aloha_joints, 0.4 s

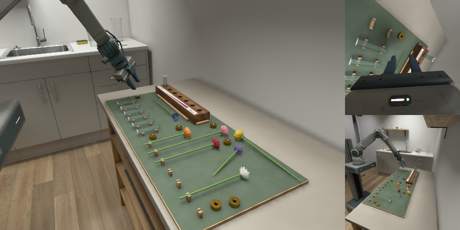R joints -28 46 9 98 -65 7 -39, 606 365 929, 46 29 -84, 59 61 53, 36. Torso joints 587. Base. Camera 440 -679 1273, 28 85 -44, 95 -33 -2
[-0.481, 0.802, 0.155, 1.714, -1.135, 0.120, -0.679, 0.32, 0.587, 0.000, 0.000, 0.000]

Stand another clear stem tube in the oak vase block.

[-0.728, 0.756, -0.042, 1.857, -1.512, 0.191, -0.725, 0.32, 0.587, 0.000, 0.000, 0.000]
